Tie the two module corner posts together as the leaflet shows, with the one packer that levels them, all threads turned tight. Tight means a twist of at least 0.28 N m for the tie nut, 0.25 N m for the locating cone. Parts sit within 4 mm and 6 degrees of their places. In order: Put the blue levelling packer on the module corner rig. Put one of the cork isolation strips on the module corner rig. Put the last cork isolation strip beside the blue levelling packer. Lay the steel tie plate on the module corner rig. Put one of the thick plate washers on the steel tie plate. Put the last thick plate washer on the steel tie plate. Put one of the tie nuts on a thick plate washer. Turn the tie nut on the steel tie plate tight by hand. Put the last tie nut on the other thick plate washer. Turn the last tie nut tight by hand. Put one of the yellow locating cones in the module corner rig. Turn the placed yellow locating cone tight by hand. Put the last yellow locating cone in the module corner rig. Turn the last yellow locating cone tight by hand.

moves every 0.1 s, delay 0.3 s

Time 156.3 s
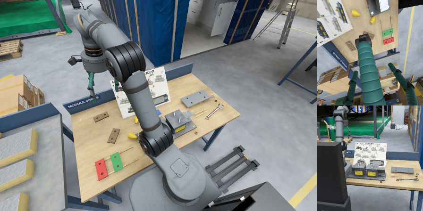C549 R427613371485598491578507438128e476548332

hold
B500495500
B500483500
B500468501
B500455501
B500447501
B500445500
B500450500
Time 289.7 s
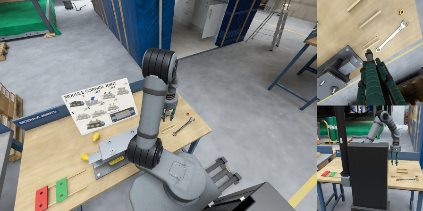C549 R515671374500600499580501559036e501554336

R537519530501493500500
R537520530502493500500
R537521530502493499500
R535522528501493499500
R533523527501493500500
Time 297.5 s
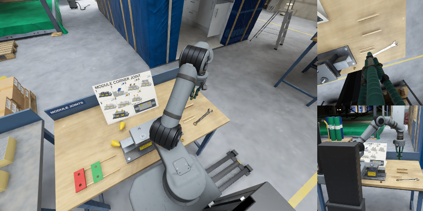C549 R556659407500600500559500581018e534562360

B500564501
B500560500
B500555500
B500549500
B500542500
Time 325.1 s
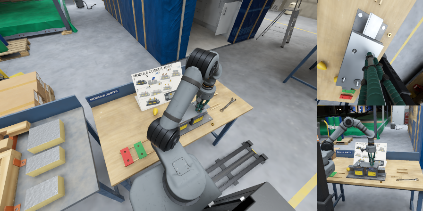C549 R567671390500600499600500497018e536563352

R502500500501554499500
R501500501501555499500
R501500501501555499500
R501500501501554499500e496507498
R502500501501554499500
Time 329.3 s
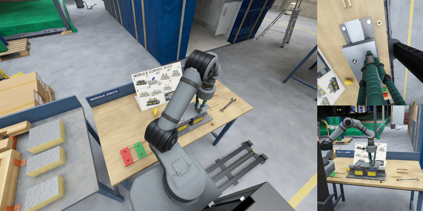C549 R567671390501600499589499454028e535564352

R500500500499445500500
R501500500500445500500
R500500500500446501500
R500500499499446501500
R500500500499445500500
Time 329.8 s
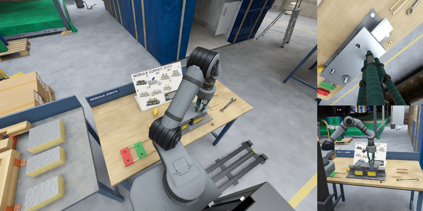C549 R567671390501600499578500562028e537561353

R500500500500446500500
R500500500500446500500
R500500500500449500500
R500500500500469500500
R500500500500489500500
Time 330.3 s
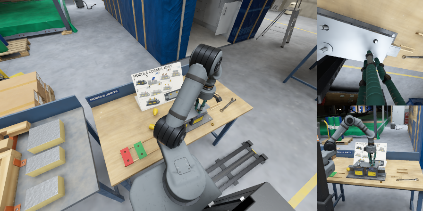C549 R567671390500600499497501600028e539559353

hold
hold
R500500500500524500482e497504500
R500500500500547500500
R499500500500554500500
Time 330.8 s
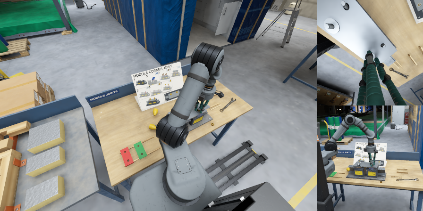C549 R567671390500600500459500591028e540558353

R500500500500554500500
R501500500501554500500
R501500501501554500500
R501500501500555500500
R501500501500555500500
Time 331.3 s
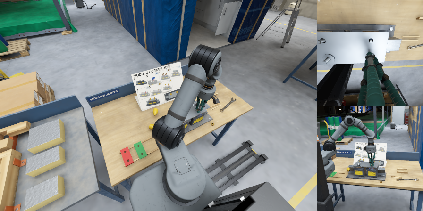C549 R567671390500600499552501585018e538560353

R501500501501554499500
R501500501501554499500
R502500501501555499500e496507499
R502500500501555500500
R501500500501554499500
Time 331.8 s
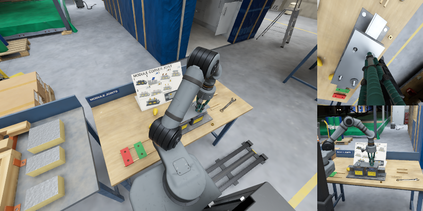C549 R567671390500600499600500509018e537562353

R501500501501554499500
R501500501501554499500
R502500501501555499500
R502500501501555499500
R502500501501554499500
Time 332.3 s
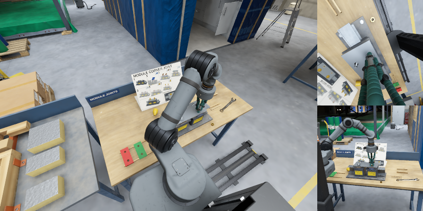C549 R567671390500600499549499413018e535565352

R501500501501554499500
R501500501501554499500
R501500501501555499500
R501500501500555499500
R502500501500554499500
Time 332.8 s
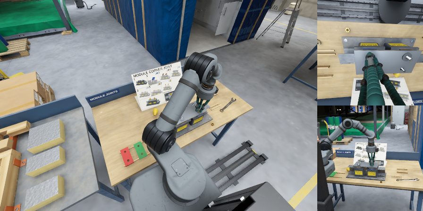C549 R567671390499600499450499413018e535566352

R502500501501554499500
R501500501501554499500e496506497
R501500501500553499500
R500500500500491500500
hold
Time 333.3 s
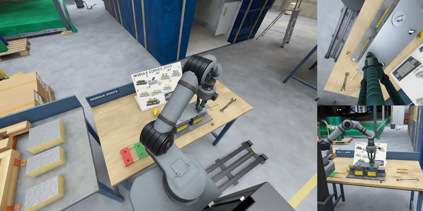C549 R567671390500600499401499487018e534568351

hold
hold
hold
R501500500500510500500
R501500500500521500500
R501500500500525500500
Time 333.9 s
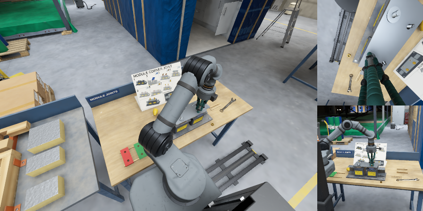C549 R567671390499600499401499490018e534569351

R500500500500524499500
R500500500500517500500
hold
R500500500500504500500
hold
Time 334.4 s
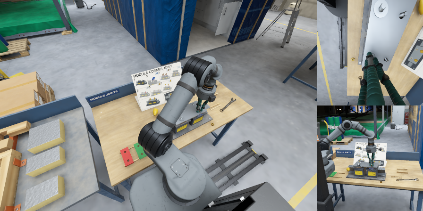C549 R567671390500600499403500523019e533569351

R500500500500503500510
R500500500500503500508
hold
hold
hold
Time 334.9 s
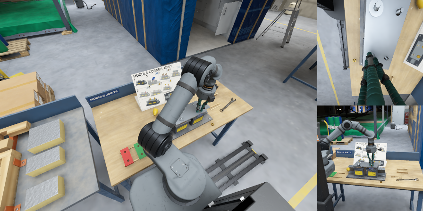C549 R567671390499600499403499526021e533569350

hold
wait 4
R502490499500496500509
R506481499500492500500
R515479497500487500500
R522483496500484500500
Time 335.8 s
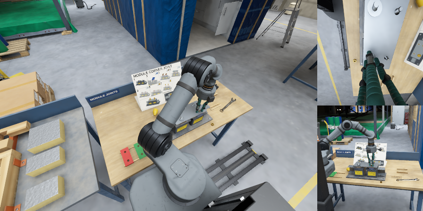C549 R567670389499600499403500525027e533568350

R528488495500483500500
R530493495500483500500
R531499494500483500500
R530506495500483500500
R527513495500483500500
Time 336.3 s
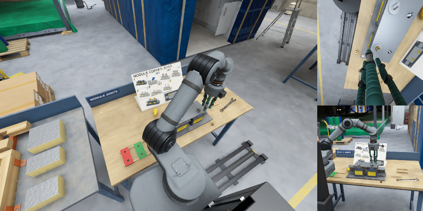C549 R579662387500600499400500497036e540565349

R524518496500483500500
R520523496501483499500
R516527497501482499500
R513528497500483500500
R510529499500483500500
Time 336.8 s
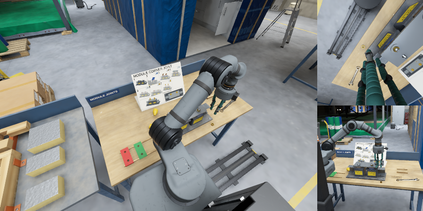C549 R592668384499600499405499467036e550569350

R508530499501483499500
R506530499501483499500
R504530499501483499500
R503529500501484499500
R502526500500486500500
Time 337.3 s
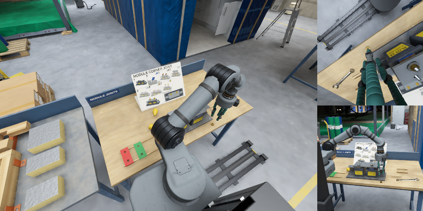C549 R598686383500600500424499435036e559580353

R501522500500489500500
R501517500500492499500
R500513500501494499500
R499508500
R500502500500499500500
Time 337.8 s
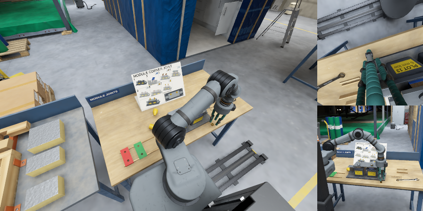C549 R599699383500600500440500420036e562587355

R500500500
hold
hold
R499502500
R499504501
R500505501500499500500
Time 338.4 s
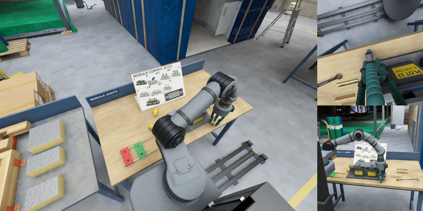C549 R599701383500600500444500417036e563589355

R500505501
R500504500
R500504500
R500505500
R500505500
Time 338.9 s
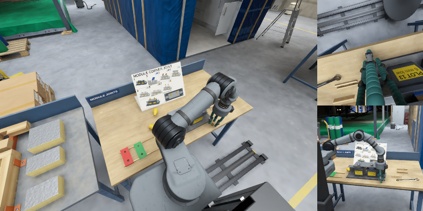C549 R599704383500600500445500417036e564591356

R500505500
R500505500
R500505500
R500504500
R500500500
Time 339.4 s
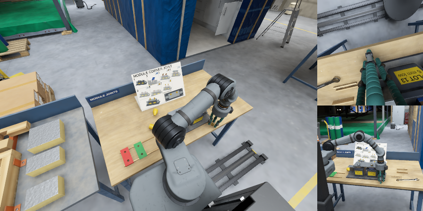C549 R599706383500600500445500417036e564593356

hold
hold
hold
hold
hold
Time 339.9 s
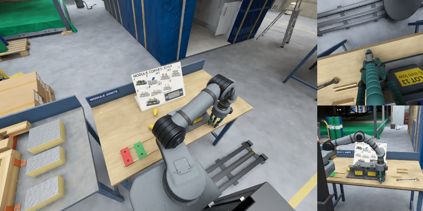C549 R599707383500600500445500417036e564593356

R500500500500500500474
hold
hold
hold
hold
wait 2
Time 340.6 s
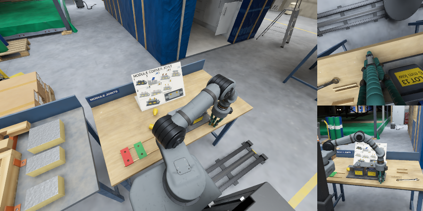C549 R599707383500600500445500417019e564593356

hold
hold
hold
hold
hold
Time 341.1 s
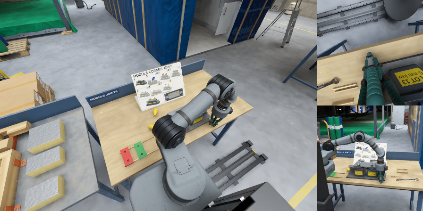C549 R599707383500600500445500417018e564593356

R500485500500496500500
R498469500500492500500
R494458499500488501500
R491454498499485501500
R487453497499484500500
R481454496499483500500
R474457495499483501500
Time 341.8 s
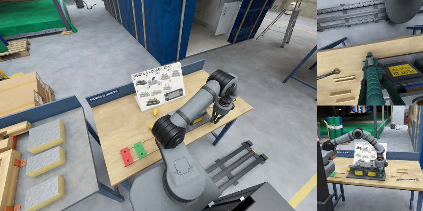C549 R598695383500600501455501411018e561584354

R468461494499484501500
R463467494499484501500
R459471493498483501500
R456477492498483501500
R453482492499483501500
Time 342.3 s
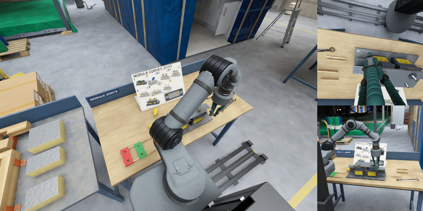C549 R585669381501600501487501401018e543563347

R451487492499483501500
R450491491499484501500
R450496492499484501500
R452500492499484501500
R459504493499486501500
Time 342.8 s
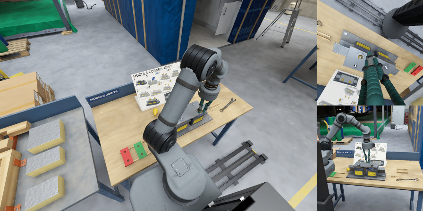C549 R560658377500600500520500402018e524552338

R467507495499489501500
R479511497500492501500
R489512499500495500500
R496508499500497500500
R499503500500499500500
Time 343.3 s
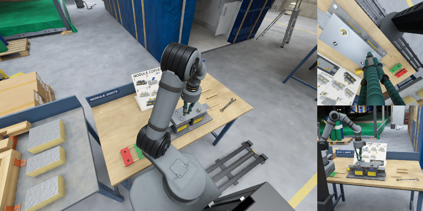C549 R539659374500600499542499409018e513550335

hold
hold
R500500499
R500502499
R500504500501500501500
R500505500
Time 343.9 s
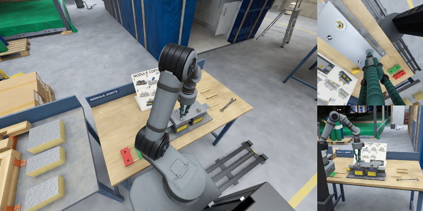C549 R536663374500600499547500412018e512551335

R501505500500500500500
R500505500
R499505500
R500505500
R500505500
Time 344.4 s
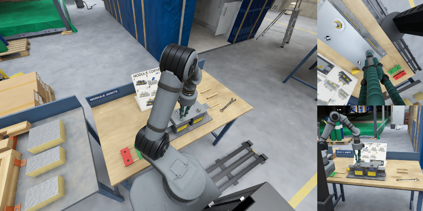C549 R536665373499600500547500412018e513551336

R500505500
R500505500
R500505500
R500505500
R500504500
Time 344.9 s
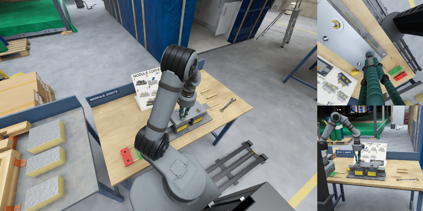C549 R536668373499600500547500412018e514553337

R500500500
hold
hold
hold
hold
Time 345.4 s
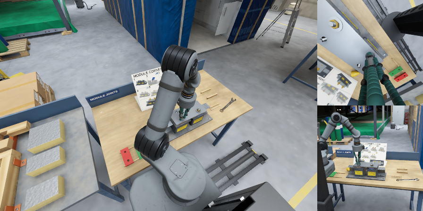C549 R536669373499600500547500412018e514553338

hold
R500500500500520500500
R500500500500540500500
R500500500500546500500
R500500500500546500500
R500500500500547501500
R500500500500547501500
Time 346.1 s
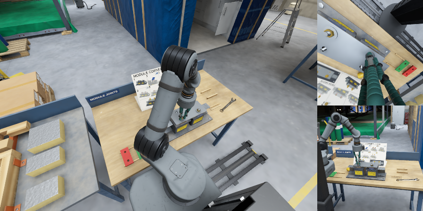C549 R536669373499600500519500402018e514553338

R500500500500547500500
R500500500500547500500
R500500500500547501500
R500500500500547500500
R500500500500547500500
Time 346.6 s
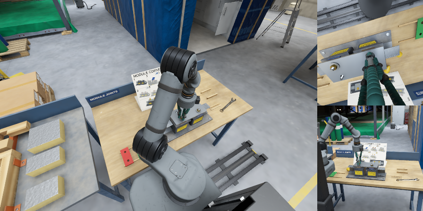C549 R536669373499600500429500430018e513554337

R500500500500547501500
R500500500500547501500
R500500500500544501500
R500500500500527500500
hold
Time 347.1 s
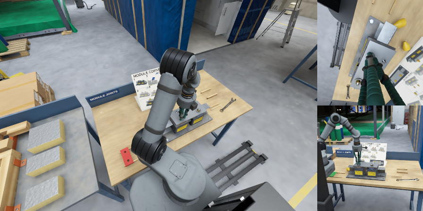C549 R536670373499600500400499503018e513555337

R500500500500501501500
hold
R500500500500500500500
hold
hold
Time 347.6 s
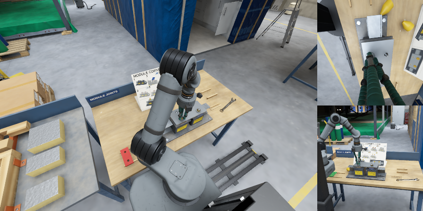C549 R536670373499600500410499544018e513555337

R500500500500478500510
R500500500500456500500
R500500500500448499500
R500500500500447499500
R500500500500446500500
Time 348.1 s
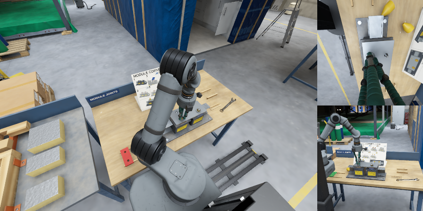C549 R536670373499600500402499522021e513555337

R500500500500447500500
R500500500500447500500e500501500
R500500500500447500500
R500500499500447500500
R500500500500447500500
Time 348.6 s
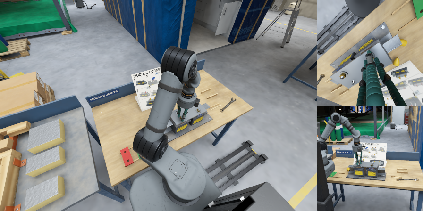C549 R536670373499600500429499429028e513554337

R500500500500447500500
R500500500500447500500
R500500500500447500500
R500500500500447500500
R500500500500447500500
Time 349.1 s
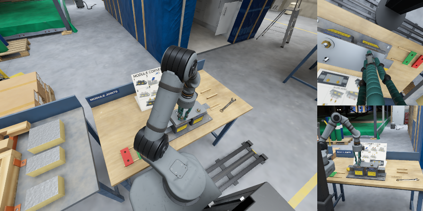C549 R536670373499600500523500403028e514553338

R500500500500447500500
R500500500500447500500
R500500500500447500500
R500500500500447500500
R500500500500447500500e500501500
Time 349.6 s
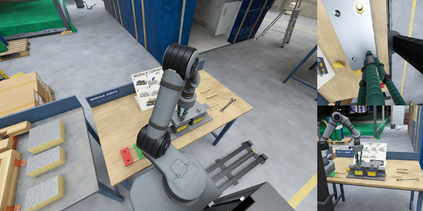C549 R536670373499600500595501468028e515552339

R500501500500447500500
R500500500500447500500
R501500500500447500500
R501500500500447500500
R500500500500447500500
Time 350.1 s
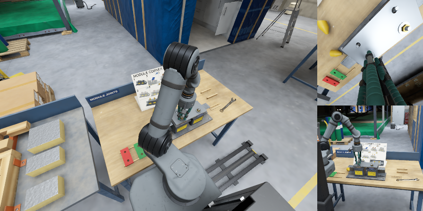C549 R536669373499600500578501563028e516551340

R499500500500448500500
R500500500500447500500
R500500500500450500500
R500500500501470500500
R500500500501490500500
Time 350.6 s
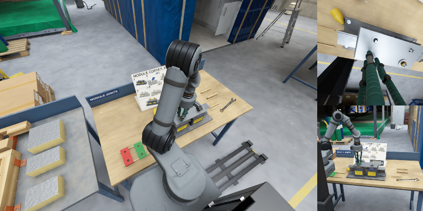C549 R536669373499600499498501600028e517550340

hold
hold
R500500500499523500482
R500500500499545500500
R500500500500552500500
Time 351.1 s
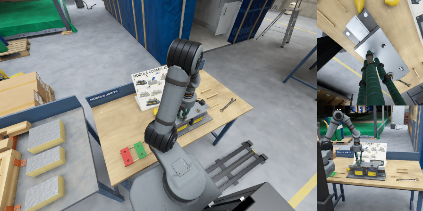C549 R536669373499600500452500588028e518549340

R500500500500552500500
R500500500500553500500
R500500500500553500500
R500500500500552501500
R500500500500552501500
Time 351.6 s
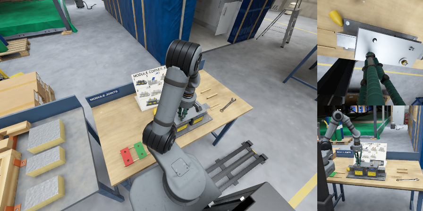C549 R536669373499600499532501595018e517550340

R500500500500553500500
R500500500500553500500
R500500500500552501500e497505497
R500500500500552501500
R500500500500553500500
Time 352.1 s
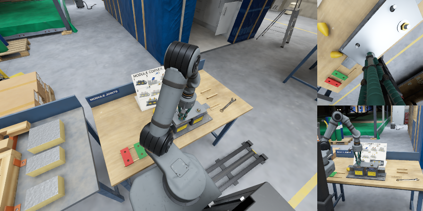C549 R536670373499600500597501524018e516551339

R500500500500552500500
R500500500500552500500
R500500500500552500500
R500500500500553500500
R500500500500553501500
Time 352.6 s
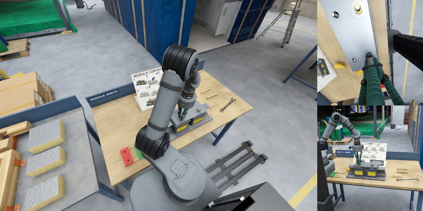C549 R536670373499600500573501431018e514553338

R500500500500552501500
R500500500500552500500
R500500500500552500500
R500500500500552500500
R500500500500552500500
